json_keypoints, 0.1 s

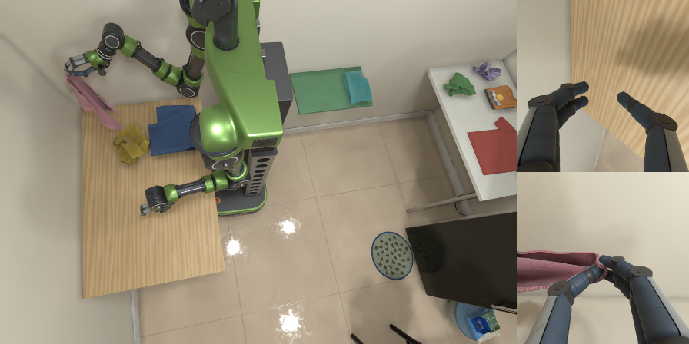R 642 -252 530, 93 35 -11, 10 3 99, 0, tips 0 -7 145, 12 3 146, -12 4 147. L 434 290 212, 61 8 -79, -78 -11 -62, 40, tips 0 29 146, 12 -28 147, -12 -28 147. Base. Camera 75 533 1524, -12 -27 -95, -99 14 9
{"right": {"points": [530.7, -294.2, 543.1, 641.3, -252.4, 520.5, 643.3, -251.7, 540.4], "thumb": [0.0, -7.2, 145.2], "index": [11.5, 3.0, 146.4], "middle": [-11.5, 4.3, 147.2]}, "left": {"points": [360.8, 280.2, 305.8, 411.0, 286.6, 192.9, 457.9, 292.9, 230.2], "thumb": [0.0, 29.2, 145.6], "index": [11.5, -28.2, 146.6], "middle": [-11.5, -28.1, 146.5]}, "base": [0.0, 0.0, 0.000]}

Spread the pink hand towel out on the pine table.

{"right": {"points": [530.7, -294.2, 543.1, 641.3, -252.3, 520.4, 643.3, -251.6, 540.7], "thumb": [0.0, 24.3, 124.4], "index": [11.5, -20.8, 132.1], "middle": [-11.5, -22.3, 131.2]}, "left": {"points": [360.8, 280.5, 305.6, 411.1, 286.8, 192.7, 458.1, 293.2, 230.2], "thumb": [0.0, 29.6, 145.5], "index": [11.5, -28.3, 146.6], "middle": [-11.5, -28.3, 146.5]}}
